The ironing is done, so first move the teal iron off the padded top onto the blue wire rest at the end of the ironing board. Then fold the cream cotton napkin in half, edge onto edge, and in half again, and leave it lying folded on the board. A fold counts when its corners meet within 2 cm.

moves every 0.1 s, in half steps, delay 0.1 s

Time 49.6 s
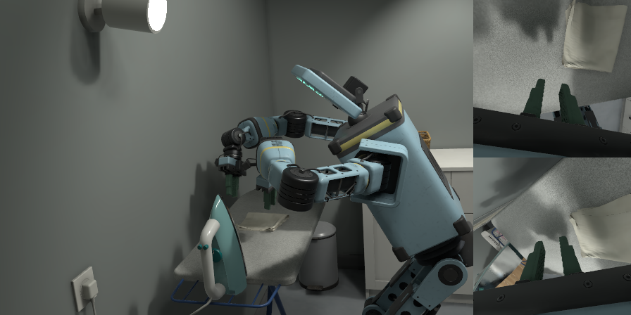C514 R484643693490586450555547569024e551595766 L515643658491596525555484582024e531604569

R500498500 L500498500
L500500500
hold
R503508503501500498483
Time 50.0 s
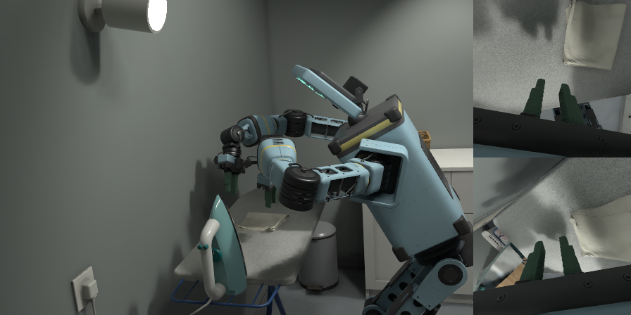C514 R483641693490586450555547569024e552595766 L515642657491597525555484582024e532604569

R511522512508500492500
R522540519515500486500
R530556527524500479500
R535566532527500476500
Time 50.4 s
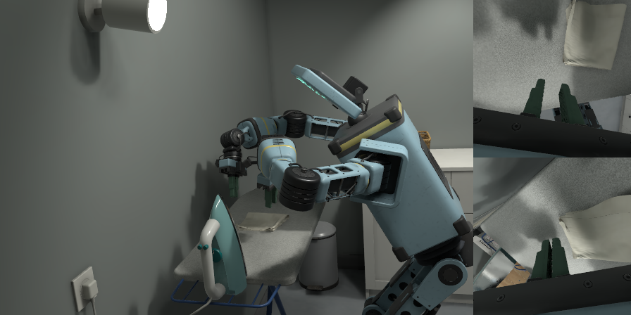C514 R486647696496590456558538572003e551595766 L515642657491597525555484582024e532604569

R538568534528500474500
R538568534528500474500
R535566530527500476500
R527560524520500482500e492516477
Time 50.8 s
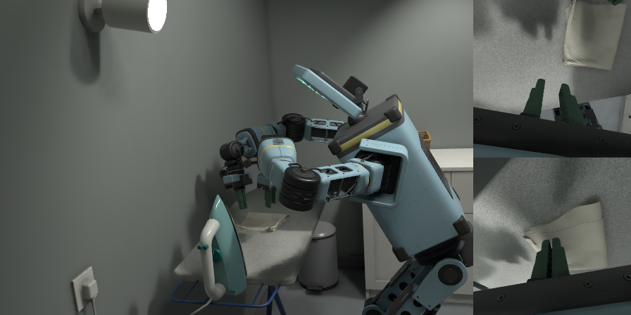C514 R494662704514596476563510577003e550599762 L515642657491597525555484582024e532604569

R516550514512498489500
R506534507
R502522501502500499500
R500512500
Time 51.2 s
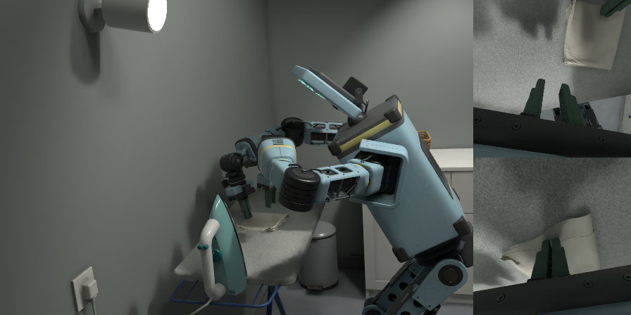C514 R497671706521596483562500578003e548602758 L515642657491597525555484582024e532604569

hold
hold
hold
R502502501
R503504503
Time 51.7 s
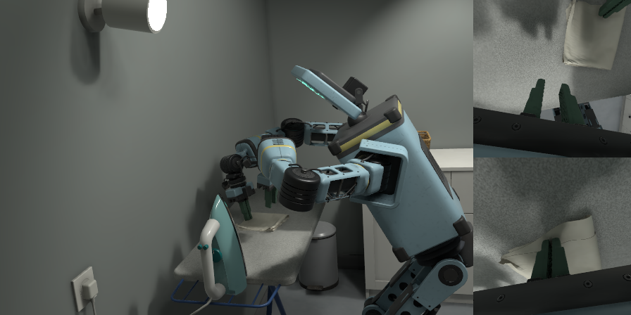C514 R497672706521596483562500578003e548603758 L515642657491597525555484582024e532604569

R504502507
R507502511
R509502512
R509502512
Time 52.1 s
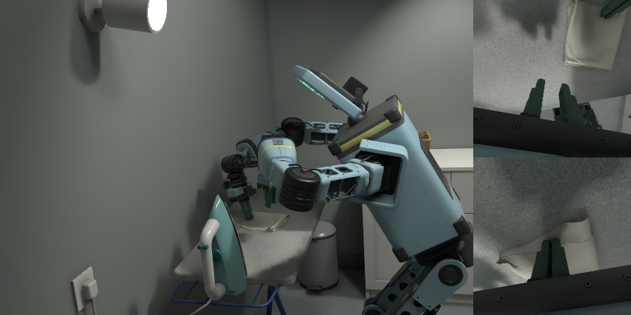C514 R498673708520596483562500578003e549603760 L515642657491597525555484582024e532604569

R509502512
R509502510
R509502510
R507500511
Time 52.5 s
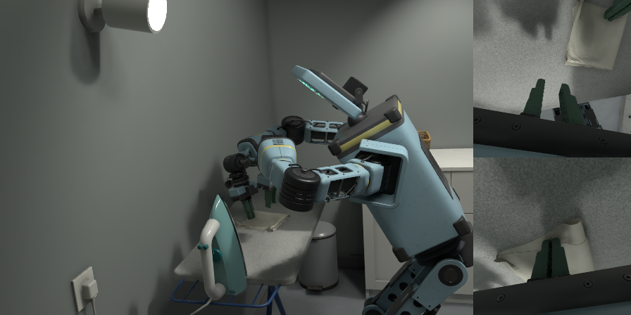C514 R500673710520596483562500578003e549602764 L515642657491597525555484582024e532604569

R504492509
R503482503
R500460500
R500444500
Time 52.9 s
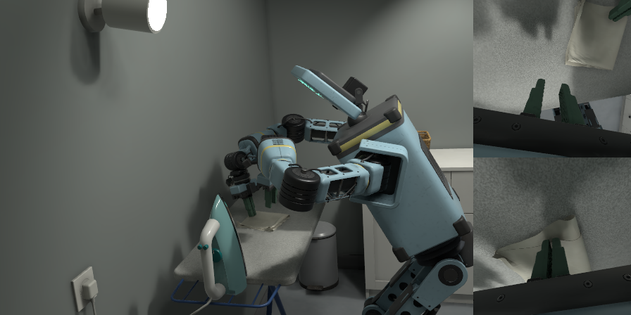C514 R501670711521596483562500578003e550600766 L515642657491597525555484582024e532604569

R500444500
R500456500
R500476500
R500492500
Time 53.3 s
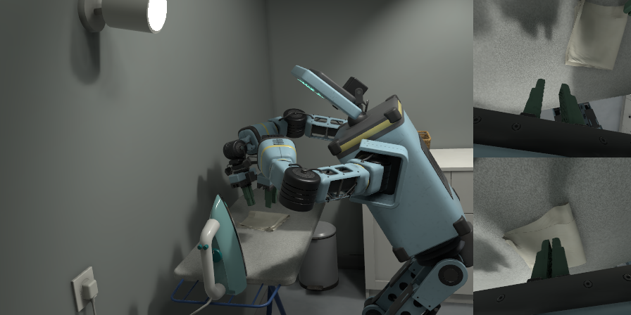C514 R501659711520596483562500578003e551595766 L515642657491597525555484582024e532604569

hold
hold
R489508488497498503500
R476516473494494508500
R465524462493492512500
